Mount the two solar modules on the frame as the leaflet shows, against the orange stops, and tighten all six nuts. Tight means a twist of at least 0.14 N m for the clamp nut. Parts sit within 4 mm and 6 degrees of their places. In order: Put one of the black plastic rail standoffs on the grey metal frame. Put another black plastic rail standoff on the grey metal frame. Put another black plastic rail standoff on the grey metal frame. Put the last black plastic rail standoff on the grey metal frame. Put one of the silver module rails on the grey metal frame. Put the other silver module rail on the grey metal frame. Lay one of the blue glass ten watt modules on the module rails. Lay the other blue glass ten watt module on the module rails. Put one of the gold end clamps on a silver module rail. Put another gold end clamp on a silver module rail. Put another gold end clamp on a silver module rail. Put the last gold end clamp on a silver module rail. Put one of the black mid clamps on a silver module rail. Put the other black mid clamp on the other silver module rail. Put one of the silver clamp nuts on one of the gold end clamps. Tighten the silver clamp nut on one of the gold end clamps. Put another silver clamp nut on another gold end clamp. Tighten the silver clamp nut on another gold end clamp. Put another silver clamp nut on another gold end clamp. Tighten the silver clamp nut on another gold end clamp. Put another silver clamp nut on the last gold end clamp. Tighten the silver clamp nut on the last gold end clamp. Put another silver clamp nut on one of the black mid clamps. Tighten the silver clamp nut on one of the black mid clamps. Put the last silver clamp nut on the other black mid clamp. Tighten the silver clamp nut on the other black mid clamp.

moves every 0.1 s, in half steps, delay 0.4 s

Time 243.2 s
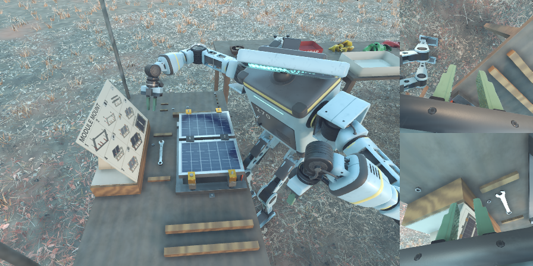C544 R432686489487587453596501474024e502634559 L583670340500600500417500444034e651643316

R428538502486530509500e476512467
R450538503492520506500
R476532501496510502500
R492518498
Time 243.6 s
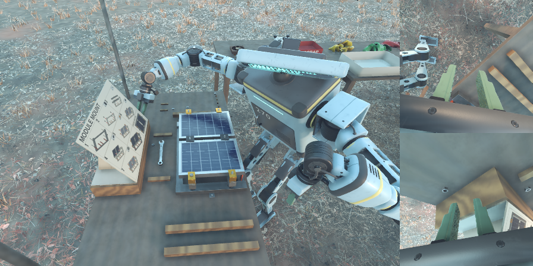C544 R413694489470581449587501451024e496635553 L583670340500600500417500444034e651643316

hold
hold
R502500500
R500502500
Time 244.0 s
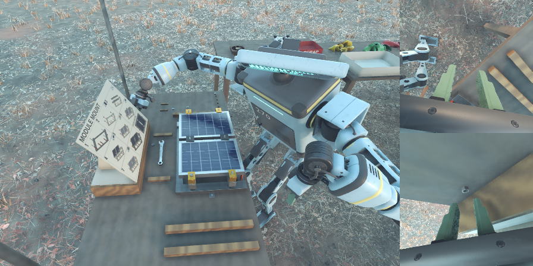C544 R402702490460576449578500438024e492638547 L583670340500600500417500444034e651643316

R498516494
R493530486
R491532484
R491524484
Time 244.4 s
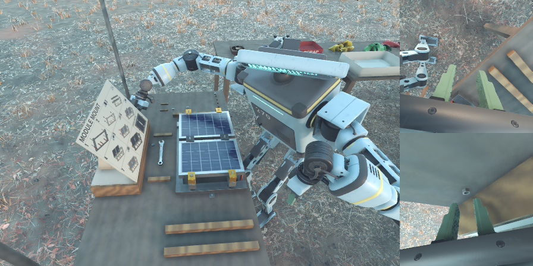C544 R402703490460576449578500438024e492638547 L583670340500600500417500444034e651643316

R491518486
R493514490
R496508494
hold
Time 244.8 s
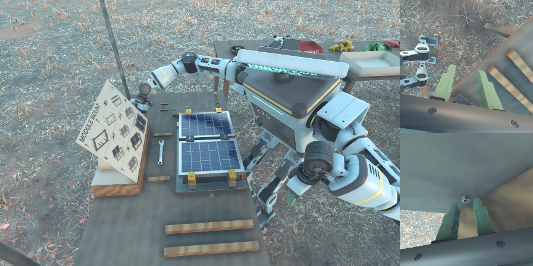C544 R401708487460576449578500438024e490640544 L583670340500600500417500444034e651643316

hold
R500500500500502502476
hold
R500500502500500500500
